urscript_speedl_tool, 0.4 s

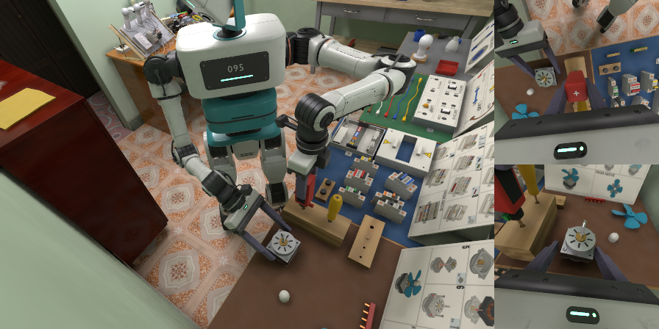R 22 722 318, 66 63 -42, -54 0 -84, 90. L 105 579 407, 1 100 0, 59 -1 81, 42. Base. Camera 759, -7 75 66, 100 10 0

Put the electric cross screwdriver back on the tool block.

speedl(in_tool([0.000, 0.000, 0.000, 0.00, 0.00, 0.00]), a=5) # right
rq_move(75) # right
speedl(in_tool([0.002, -0.002, 0.000, 0.00, 0.01, 1.73]), a=5) # left
rq_move(191) # left
set_base([0.000, 0.000, 0.000])
